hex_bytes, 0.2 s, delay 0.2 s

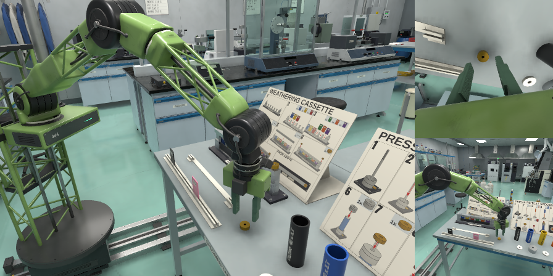R 83 471 560, 0 100 0, 81 0 -58, 46. Base. Camera 519, -2 40 92, 100 4 0

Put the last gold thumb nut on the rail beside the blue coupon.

7FE7FF80D8008008008EC800800800
